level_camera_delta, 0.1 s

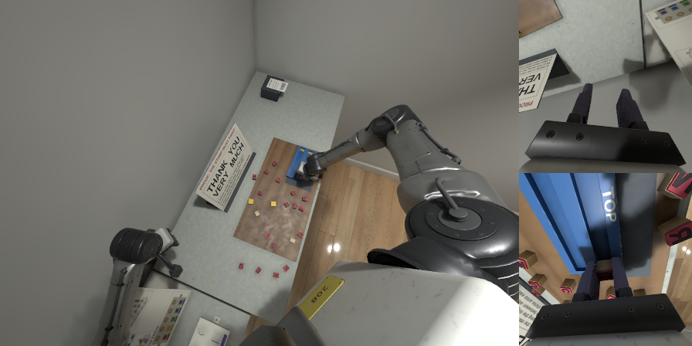R 216 917 340, -14 99 6, 90 15 -41, 23. L -299 668 7, 0 100 0, -77 0 -64, 40. Base. Head -40 69. Camera 965, 0 93 36, 100 0 0

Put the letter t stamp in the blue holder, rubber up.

R498504500497500493477 L500500500500500500500 B500500500
